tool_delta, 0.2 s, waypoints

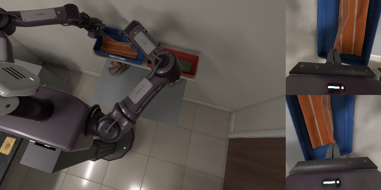R -40 864 591, -1 93 36, 26 -35 90, 2. L -259 860 667, 29 91 29, -26 37 -89, 2. Base. Camera 2041, 0 96 28, 100 0 0

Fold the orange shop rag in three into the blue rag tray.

R500487499503500500501 L500516499496500499501 B500500500
